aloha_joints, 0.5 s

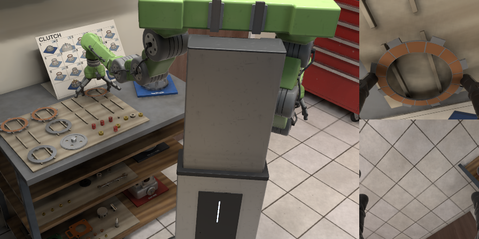R joints 20 -38 63 93 107 163 -3, 349 -296 86, 0 0 -100, 0 100 0, 126, tips 18 -74 147, 18 74 147, -18 74 147, -18 -74 147. L joints 40 35 20 41 140 119 35, 514 557 38, 0 0 -100, -43 90 0, 126, tips 18 98 131, 18 -104 128, -18 -59 147, -18 60 147. Torso joints 730. Base. Camera -1082 102 976, 83 3 -55, 6 -100 3
[0.693, 0.619, 0.345, 0.719, 2.437, 2.079, 0.618, 1.00, 0.018, 0.098, 0.131, 0.018, -0.104, 0.128, -0.018, -0.059, 0.147, -0.018, 0.060, 0.147, 0.357, -0.671, 1.103, 1.623, 1.870, 2.836, -0.058, 1.00, 0.018, -0.074, 0.147, 0.018, 0.074, 0.147, -0.018, 0.074, 0.147, -0.018, -0.074, 0.147, 0.730, 0.000, 0.000, 0.000]

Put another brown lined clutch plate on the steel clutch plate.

[0.693, 0.630, 0.305, 0.712, 2.470, 2.019, 0.654, 1.00, 0.018, 0.098, 0.131, 0.018, -0.105, 0.126, -0.018, -0.045, 0.149, -0.018, 0.046, 0.148, 0.356, -0.671, 1.103, 1.622, 1.870, 2.836, -0.058, 1.00, 0.018, -0.074, 0.147, 0.018, 0.074, 0.147, -0.018, 0.074, 0.147, -0.018, -0.074, 0.147, 0.730, 0.000, 0.000, 0.000]
